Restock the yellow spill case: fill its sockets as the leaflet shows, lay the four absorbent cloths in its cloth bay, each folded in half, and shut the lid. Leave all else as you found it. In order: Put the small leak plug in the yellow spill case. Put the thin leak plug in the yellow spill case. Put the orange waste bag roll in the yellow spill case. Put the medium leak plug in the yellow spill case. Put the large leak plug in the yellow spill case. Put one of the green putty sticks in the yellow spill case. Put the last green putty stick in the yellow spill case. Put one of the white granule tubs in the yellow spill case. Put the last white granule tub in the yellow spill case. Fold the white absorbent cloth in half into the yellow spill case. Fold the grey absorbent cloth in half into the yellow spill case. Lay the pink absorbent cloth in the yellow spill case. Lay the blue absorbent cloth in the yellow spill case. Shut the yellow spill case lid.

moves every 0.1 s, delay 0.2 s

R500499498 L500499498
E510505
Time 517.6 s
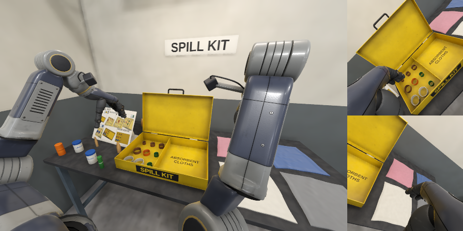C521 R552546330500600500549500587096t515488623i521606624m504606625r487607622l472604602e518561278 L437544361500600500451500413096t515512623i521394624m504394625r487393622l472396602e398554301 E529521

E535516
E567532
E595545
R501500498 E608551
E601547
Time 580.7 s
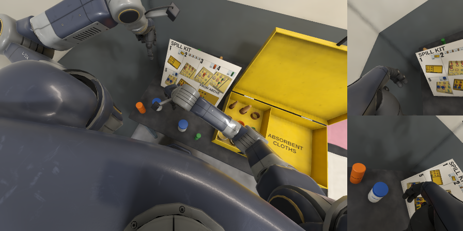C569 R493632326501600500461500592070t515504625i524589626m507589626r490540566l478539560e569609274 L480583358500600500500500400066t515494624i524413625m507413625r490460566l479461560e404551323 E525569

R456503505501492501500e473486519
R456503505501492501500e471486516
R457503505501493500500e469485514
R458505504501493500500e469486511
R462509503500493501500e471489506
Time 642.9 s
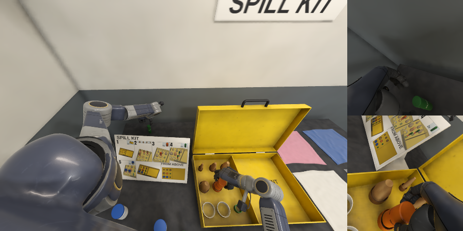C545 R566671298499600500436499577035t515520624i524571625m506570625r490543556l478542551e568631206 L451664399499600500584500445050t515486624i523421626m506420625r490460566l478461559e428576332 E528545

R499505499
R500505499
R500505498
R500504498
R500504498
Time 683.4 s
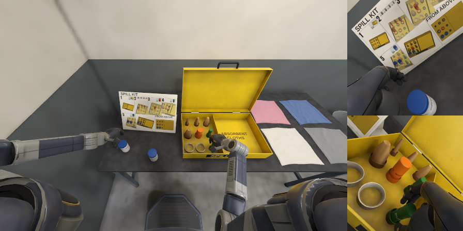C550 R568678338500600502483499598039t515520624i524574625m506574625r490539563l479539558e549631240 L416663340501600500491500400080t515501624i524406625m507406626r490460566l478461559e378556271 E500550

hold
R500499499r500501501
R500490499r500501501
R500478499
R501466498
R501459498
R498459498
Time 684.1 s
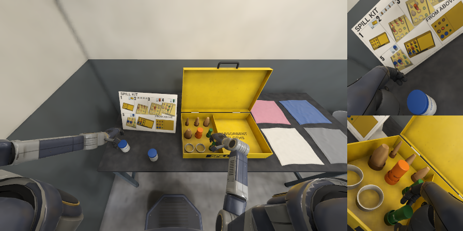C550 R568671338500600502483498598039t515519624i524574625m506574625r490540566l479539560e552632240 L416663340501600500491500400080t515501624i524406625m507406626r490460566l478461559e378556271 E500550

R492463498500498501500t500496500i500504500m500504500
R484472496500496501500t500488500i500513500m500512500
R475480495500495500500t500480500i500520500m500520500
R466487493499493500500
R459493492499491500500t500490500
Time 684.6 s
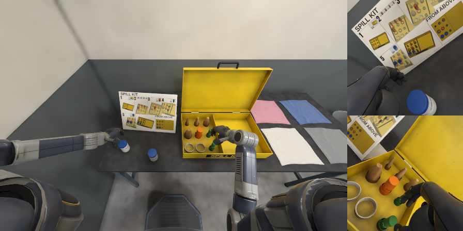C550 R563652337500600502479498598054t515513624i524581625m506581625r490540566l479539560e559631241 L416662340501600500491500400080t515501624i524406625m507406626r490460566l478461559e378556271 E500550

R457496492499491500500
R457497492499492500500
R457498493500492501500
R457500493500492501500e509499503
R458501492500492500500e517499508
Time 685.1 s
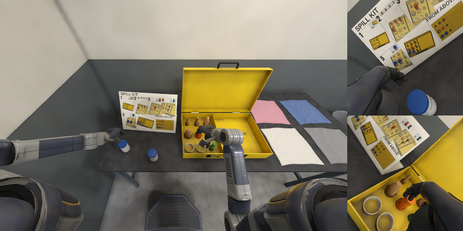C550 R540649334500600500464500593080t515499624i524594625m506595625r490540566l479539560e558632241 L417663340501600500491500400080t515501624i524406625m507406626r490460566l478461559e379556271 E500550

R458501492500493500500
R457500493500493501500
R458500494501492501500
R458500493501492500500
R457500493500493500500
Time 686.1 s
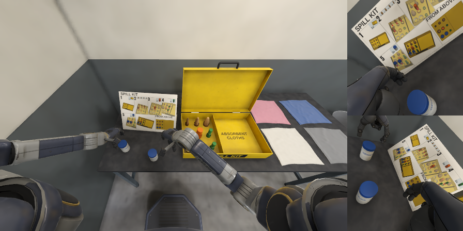C550 R491650327501600500438500579080t515499624i524594625m506595625r490540566l479539560e569625271 L417663340501600500491500400080t515501624i524406625m507406626r490460566l478461559e379556271 E500550

R464508494501494501500e484492522
R472517495501495501500
R480524496
R489524498500499500500
R496519499
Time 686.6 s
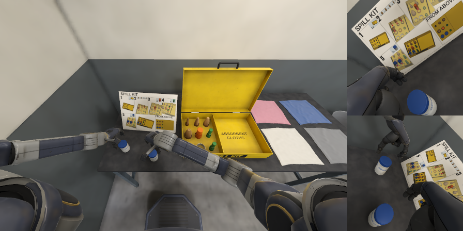C550 R471655324500600500430500571080t515499624i524594625m506595625r490540566l479539560e562622281 L417663340501600500491500400080t515501624i524406625m507406626r490460566l478461559e379556271 E500550

R500511499
hold
hold
R501499499
R501500499t500503500i500497500m500497500 Lt500497500i500503500m500502500
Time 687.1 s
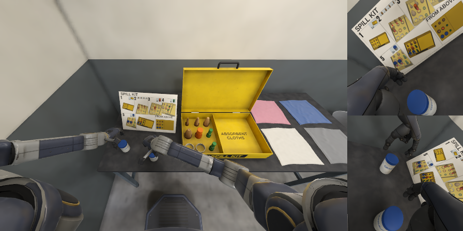C550 R468663324500600500430500571080t515499624i524594625m506595625r490540566l479539560e561622281 L417663340501600500491500400080t515501624i524406625m507406626r490460566l478461559e379556271 E500550

R501504499t500505501m500498500l500500499 L501504499t500495500i500502500
R501510499t500503500m500498500l501500500 L501510499t500497500i500502500
R501516499t500501500m500499500 L501515499t500495500i500503500m500502499
R502519499 L502519498t500501500i500501500m500501500
R502520499 L501520498t500501500
R502520499 L501520498
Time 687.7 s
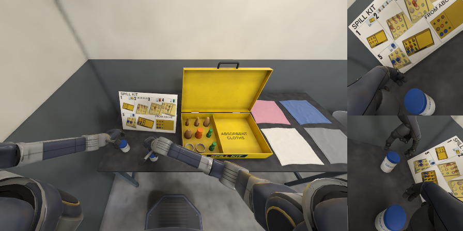C550 R468668324500600500430500571074t515503624i524591625m506592625r490540566l479539560e561623278 L417668340501600500491500400072t515496624i524409625m507409625r490460566l478461559e379563270 E500550

R501516499 L502515499
R501510499 L502510499
R501505499
R501501499 L501500499
hold
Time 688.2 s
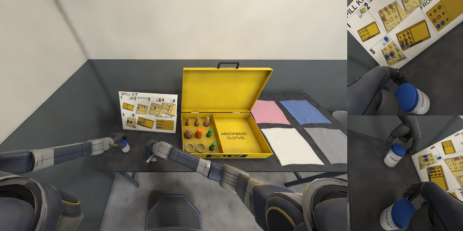C550 R469677324500600500430500571074t515502624i524591625m506592625r490540566l479539560e560624276 L417677339501600500491500400073t515498624i524409625m507409626r490460566l478461559e380571269 E500550

hold
hold
hold
L502499499
L503499499
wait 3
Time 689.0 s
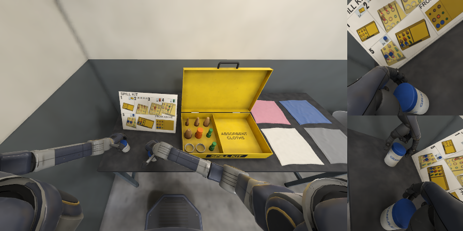C550 R469677324500600500430500571074t515502624i524591625m506592625r490540566l479539560e560625276 L417677340501600500491500400073t515498624i524409625m507409626r490460566l478461559e380571269 E500550

Rt500508500i500492500m500492500 Lt500492500i500508500m500507500
Rt500512500i500487500m500488500 Lt500488500i500512500m500512500
Rt500512500i500488500m500488500 Lt500488500i500512500m500512500
Rt500505500i500499500 Lt500495500i500501500m500507500
Rt500504500i500498500m500498500l500500499 Lt500496500i500502500m500502499
Rt500511499i499495500m500496499r500500497l500500498 Lt501489499i500505500m500504499r500500497l501500498
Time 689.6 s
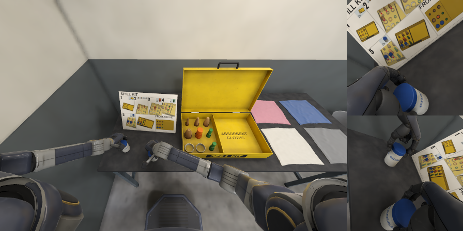C550 R469677324500600500430500571052t515513624i524581625m506579625r490540566l479539560e560625276 L417677340501600500491500400052t515487624i524419625m507420626r490460566l478461559e379571269 E500550

Rt501519497i499490499m500493498l500500497 Lt501482497i499510499m499508498
Ri499491499m500492498r500500497 Lt501482497i499509499m499509498r500500497l501499497
Rt502520496i499488498m500489497r500500497l501500497 Lt501481496i499512498m499513497r500500497
Rm500489498r500500497 Lm500513497r500500497l500500498
Rr500500497l501501498 Lr500500497l500500498
Rm500490498r500500497l500500498 Li499510499m500511498r500500497l500500498
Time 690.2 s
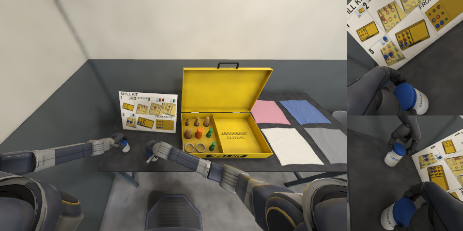C550 R469677324500600500430500571047t515516624i524578625m506578625r490540562l479539556e560625276 L417677339501600500491500400047t515484624i524422625m506421625r490460562l479460556e380571269 E500550

Rt501519497m500491498l500500498 L501499499t501481497l500499498
Rr500501497l500500498 Li499509499m500510498r500499497l500499498
Lt501482498l500499498
R501494499t501518497i499490499m500492498l500501499 Lt500483498i499508499m500509498l500499498
R501483499t501517497r499501499l500501499e503497506 Lt500484498i499507499r499499499
R501470499i499491499e503495510 Lt500485498m500508498
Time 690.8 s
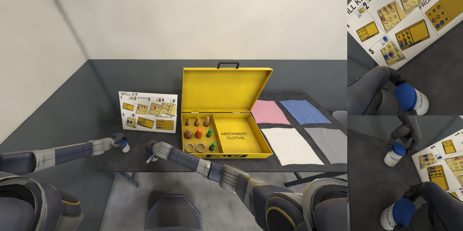C550 R469677324500600500430500571047t515516624i524578625m506578625r491541557l479540552e560624276 L417677340501600500491500400047t515485624i524423625m506422625r490459557l478459552e380571269 E500550

R501460499t501516498r499501499l500501499e502494512 Lr499499499
R501455499r500501499e500492514 Lt500486498r500499499
R501454499m500493499r500502499l500501499e498491517 Lm500507498
R504457500e499491516 Li500506499
R511464501500501500500e503493510
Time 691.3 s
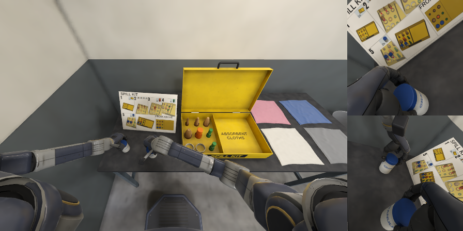C550 R469658324500600501430500571048t515515624i524578625m506578625r490542556l478541551e561621283 L417677340501600500491500400047t515485624i524423625m506422625r490458556l478458551e379571269 E500550

R520473502500503500500e509498502
R531484504500504500500e515503492
R539492505500505500500t502515498i499492499e519507483 Lt500485497i499507499m500508498r500499500
R543497506500506500500
R544499507500507500500
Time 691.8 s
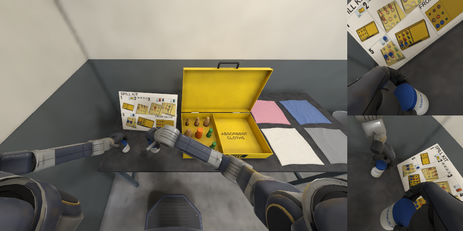C550 R479643326500600501433499575048t515515624i524578625m506578625r490543556l478542551e567621281 L417677339501600500491500400047t515485624i524423625m506422625r490458556l478458551e380571269 E500550

R545500507500507500500 Lt501483498i499508499m500509498
R546500507500507499500
R546499507500507499500e509506474
R546499507499506500500
R546500507499506500500
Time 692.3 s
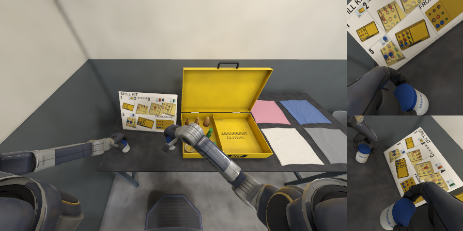C550 R504642330500600501444499583048t516515624i524578625m506578625r490543556l478542551e574627263 L417677340501600500491500400047t514485624i524423625m506422625r490457556l478458551e379571269 E500550

R545500507500507500500
R545499507500507499500 Lt501484497i499507499m500508498
R545500506500507499500e501501487
R544502506500507500500
R539507506500506500500
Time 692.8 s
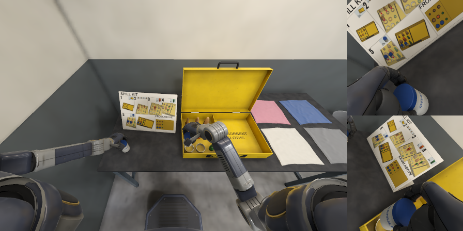C550 R529642335500600500455499589048t516515624i524578625m506578625r490543556l478542551e573629251 L417677340501600500491500400047t514485624i524423625m506422625r490457556l478458551e379571270 E500550

R532515505500505500500
R525525503500504500500
R516534501500503499500
R509535500500502499500
R506527500500502500500
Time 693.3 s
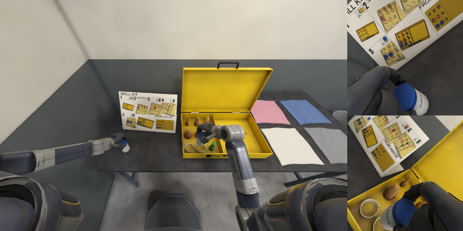C550 R546651338499600500464499593048t516515624i524578625m506578625r490543556l478542551e563631243 L417677340501600500491500400047t514485624i524423625m506422625r490457556l478458551e379571269 E500550

R504516500
R502506499
Rt500515498
hold
hold
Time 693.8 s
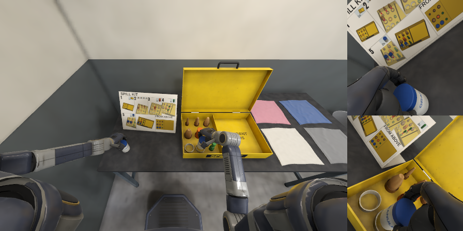C550 R548662338499600500466500594048t516515624i524578625m506578625r490543556l478542551e556632241 L417677340501600500491500400047t514485624i524423625m506422625r490457556l478458551e379571269 E500550

R500500499
R501503499501500500500
R501505498
R501505498
R501505499501500499500
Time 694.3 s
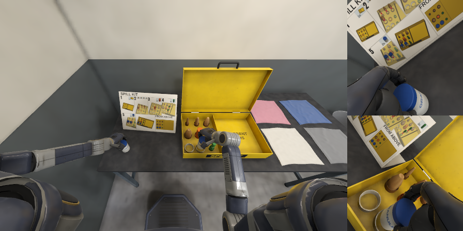C550 R548663339500600501466499594048t515515624i524578625m506578625r490543556l478542551e554632240 L417677340501600500491500400047t514485624i524423625m506422625r490457556l478458551e379571269 E500550

R502505499
R502504498
R501505498 Lt502483498i499508499
R501505499
R502505499
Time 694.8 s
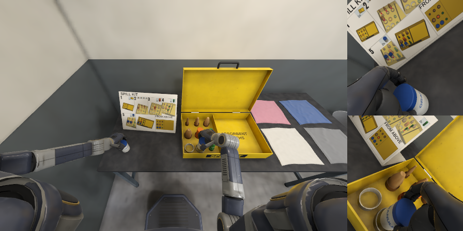C550 R549666338500600502466499594048t515515624i524578625m506578625r490543556l478542551e550631239 L417677340501600500491500400047t515485624i524423625m506422625r490457556l478458551e379571269 E500550

R502505499501500500500
R501505499
R500505498 Lt502484498
R500505498
R501504499
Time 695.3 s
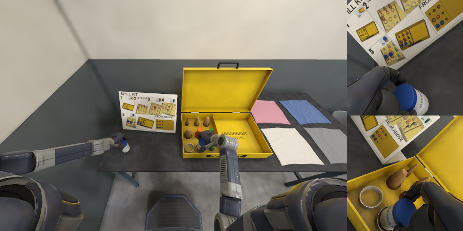C550 R549669339500600502466498594048t515515624i524578625m506578625r490543556l478542551e548631239 L417677340501600500491500400047t515484624i524423625m506422625r490457556l478458551e379571270 E500550

R501504499e497500501
R501505499e496499501
R501505499
R500505499
R501505499
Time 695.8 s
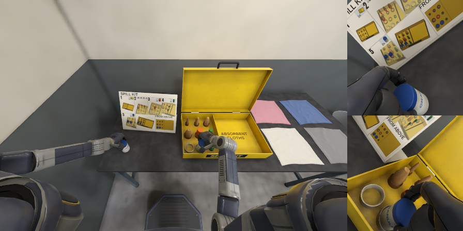C550 R549672338500600502466498594048t515515624i524578625m506578625r490543556l478542551e546631239 L417677340501600500491500400047t515485624i524423625m506422625r490457556l478458551e379571270 E500550

R501505499
R501505498t502515498
R501505498
R501504499
R501499499
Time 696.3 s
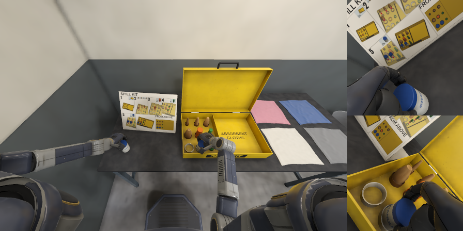C550 R549675338500600502466498594048t515515624i524578625m506578625r490543556l478542551e544631239 L417677340501600500491500400047t515485624i524423625m506422625r490457556l478458551e379571270 E500550

Lt500484498m500508499
hold
R501500499
hold
hold
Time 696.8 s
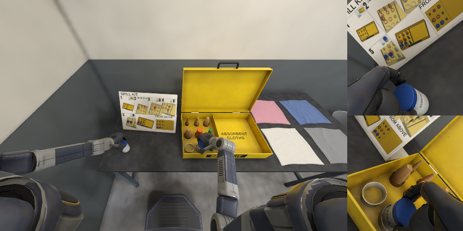C550 R549675339500600502466498594048t516515624i524578625m506578625r490543556l478542551e545631239 L417677340501600500491500400047t515485625i524423625m506422626r490457556l478458551e379571270 E500550

Rm500494498
Rt500507499i500496499m500497499 Lt501485497i499507499
Rt500499500i500501500m500501500 Lm500507498
Rt500498500i500502500m500502500 Lt501486498
Rt500497500i500503500m500503500
Rt500497500i500504500m500504500 Lt501484498m500508499
Rt500493500i500507500m500508500r500498502l500499502 Li499508499
Rr500499504l500499503
Rr500498507l501497504 Lm500508498
Rl501499505
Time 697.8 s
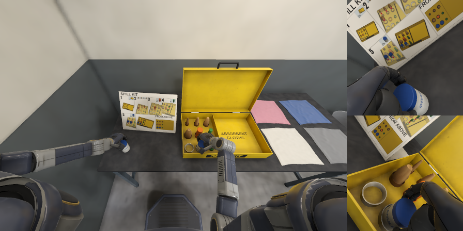C550 R549675339500600502466498594058t516511624i524583625m506583625r490543556l478542551e545631239 L417677340501600500491500400047t515485624i524423625m506422626r490457556l478458551e379571269 E500550

Rr500500504
Rr500500502l500500503
Rr500500502
Rl500500502
Rr500500502
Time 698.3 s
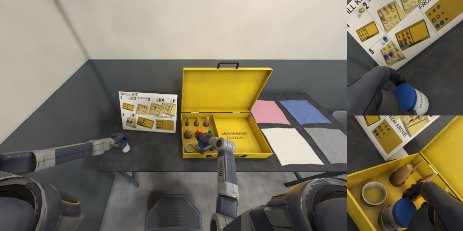C550 R549675339500600502466498594066t516506624i524587625m506588625r490541565l478539558e545631239 L417677340501600500491500400047t515485624i524423625m506422626r490457556l478458551e379571269 E500550

Rr500499501
R501493499r500499501
R501481499
R500469498
R500461498
R504459498
R508460498500501500500
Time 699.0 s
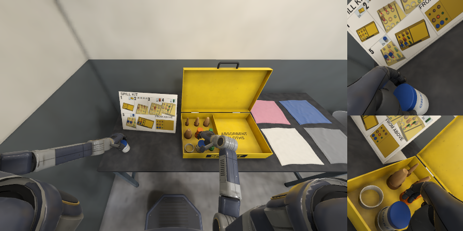C550 R549668339501600502466498594066t516506624i524587625m506588625r490540566l478540559e548631239 L417677340501600500491500400047t515485624i524423625m506422626r490457556l478458551e379571269 E500550

R515466497500503500500e538497510
R525474496499504501500
R534480494499505501500
R539484493500506501500
R543487492500507500500
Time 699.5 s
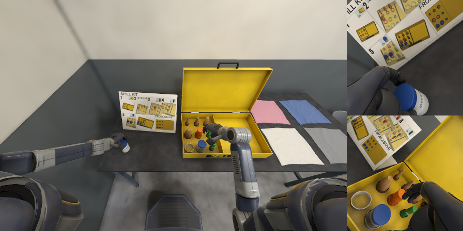C550 R557647337501600502471498596066t516506624i524587625m506588625r490540566l478540559e568630243 L417677340501600500491500400047t515485624i524423625m506422625r490457556l478458551e379571269 E500550

R544488493499507500500
R543488493499507500500
R543488493500507500500e522493499
R543488493500507500500
R544488492499507500500
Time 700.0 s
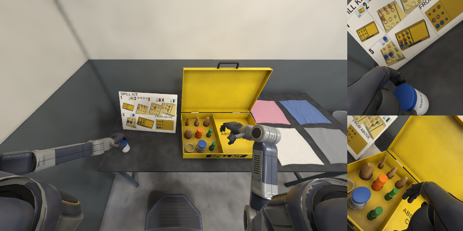C550 R580640334500600501483499599066t516506624i524587625m506588625r490540566l478540559e577628243 L417677340501600500491500400047t515485624i524423625m506422625r490457556l478458551e379571269 E500550

R543487492499507500500
R543487493500508500500
R536490494500506500500
R525493495500504500500
R514495497500503500500
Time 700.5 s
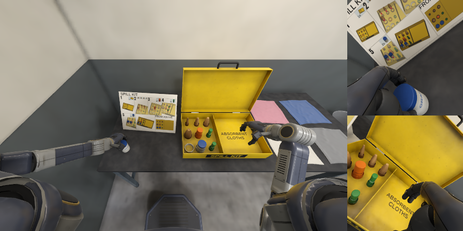C550 R604633330500600500497500600066t516506624i524587625m506588625r490540566l478540559e588624243 L417677340501600500491500400047t515485624i524423625m506422625r490457556l478458551e379571269 E500550

hold
hold
hold
hold
Le500503498
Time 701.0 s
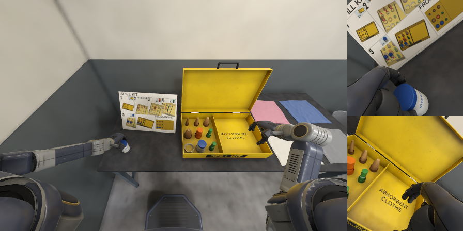C550 R609631329500600500501500600066t516506624i524587625m506588625r490540566l478540559e589623243 L417677340500600500491500400047t515485624i524423625m506422625r490457556l478458551e379571269 E500550

Le499508491
Le499513487
Lt501485498i498507499m500507499e499513486
Le500515485
Le501516484
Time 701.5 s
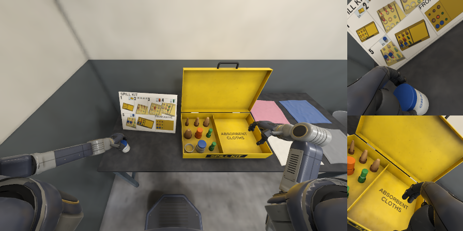C550 R609632329500600500501500600066t516506624i524587625m506588625r490540566l478540559e589623243 L417677340501600500491500400047t515485624i524423625m506422625r490457556l478458551e379574266 E500550

Le503519483
Le504519483
Le505520483
Le507522482
Le510524482
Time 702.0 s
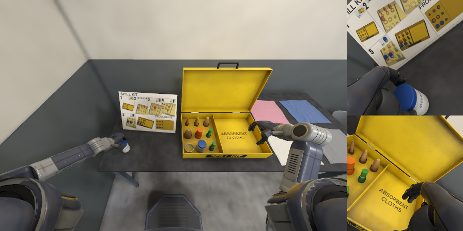C550 R609631330500600500500500600066t516506624i524587625m506588625r490540566l478540559e589623243 L417677340501600500491500400047t515485624i523423625m506422626r490457556l478458551e380586255 E500550

Le512525482
Le514526483
Le517526483
Le520527484
Le523528485
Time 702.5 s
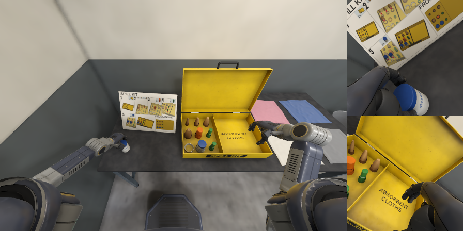C550 R609631330500600500501500600066t516506624i524587625m506588625r490540566l478540559e589623244 L417677340501600500491500400047t515485624i523423625m506422626r490457556l478458551e385597246 E500550

Le526528487
Le528527489
Le530526492
Le532524494
Le534523497
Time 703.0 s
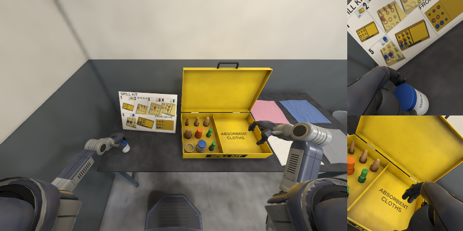C550 R609631330500600500501500600066t516506624i524587625m506588625r490540566l478540559e589623244 L417677340501600500491500400047t515485624i523423625m506422626r490457556l478458551e398612238 E500550

Le536521499
Le536519502
Le536517504
L500499499e535514507
Le532511508
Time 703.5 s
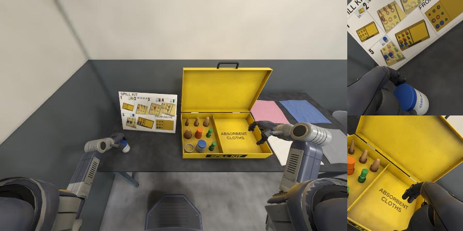C550 R609631330500600500500500600066t516506624i524587625m506588625r490540566l478540559e589623244 L417677340501600500491500400047t515485624i523423625m506422626r490457556l478458551e418624237 E500550

Le528509509
Le524507509
L500498499e519504507
L500488499e508501505
L499475499
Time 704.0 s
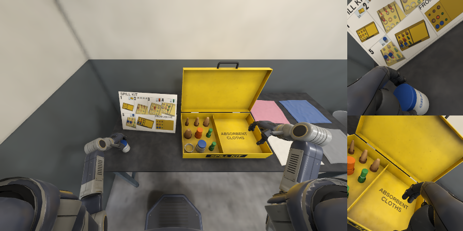C550 R609631330500600500501500600066t516506624i524587625m506588625r490540566l478540559e589623244 L417677340501600500491500400047t515485624i523423625m506422626r490457556l478458551e437631241 E500550

L498464499
L500457499t500485498i500507499
L501454499
L501455499
L507462499
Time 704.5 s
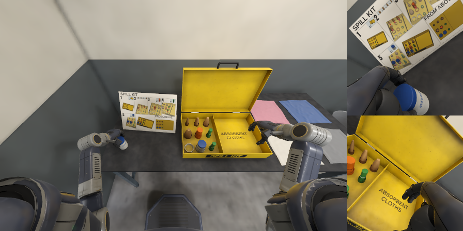C550 R609631330500600500501500600066t516506624i524587625m506588625r490540566l478540559e589623244 L417660340500600500491500400047t515485624i523423625m506422626r490457556l478458551e431630243 E500550

L515470498500501500500
L525479498500502500500
L535488499500502500500
L541495499500503500500
L544498498500503499500t501486498
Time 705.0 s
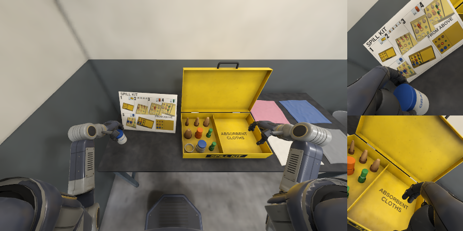C550 R609631330500600500501500600066t516506624i524587625m506588625r490540566l478540559e589623244 L426643339500600500489500401047t514485624i524423625m506421626r490457556l478458551e427629246 E500550

L545499498500503499500
L545500499500503500500e503501505
L545499499500503500500e498500508
L545499499500503500500e497499511
L545499498500503500500e496498514
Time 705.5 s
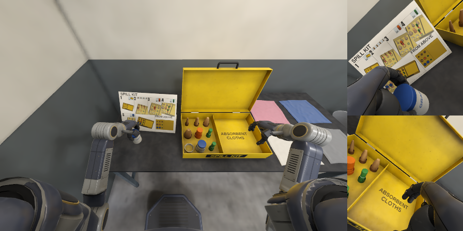C550 R609631330500600500501500600066t516506624i524587625m506588625r490540566l478540559e589623244 L450642339500600500484500401047t514485624i524423625m506421626r490457556l478458551e431630249 E500550

L544499498500503500500e494497518
L544499499500503499500e494496522
L544499499501502499500e495494527
L545499499501502500500
L545499498500503500500
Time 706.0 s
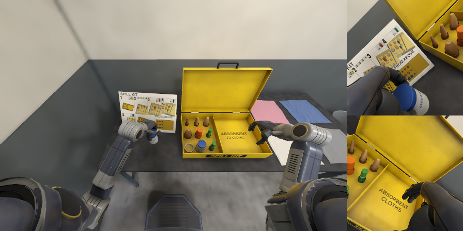C550 R609631330500600500501500600066t516506624i524587625m506588625r490540566l478540559e589623244 L473642339500600499479500402047t514485624i524423625m506421626r490457556l478458551e429628257 E500550

L544499498500503499500
L544499499500503499500
L544499499500503499500
L545499498501503499500e517487532
L543500498501503500500
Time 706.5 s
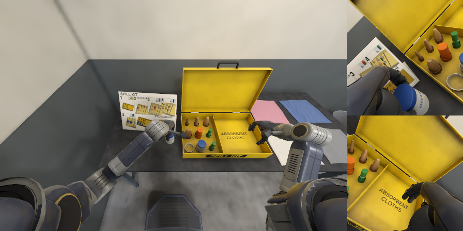C550 R609631329500600500501500600066t516506624i524587625m506588625r490540566l478540559e589623243 L501642339500600499473500404047t514485624i524423625m506421626r490457556l478458551e433622278 E500550

L540503498
L534511498500502499500
L527520499
L518530499
L511536499
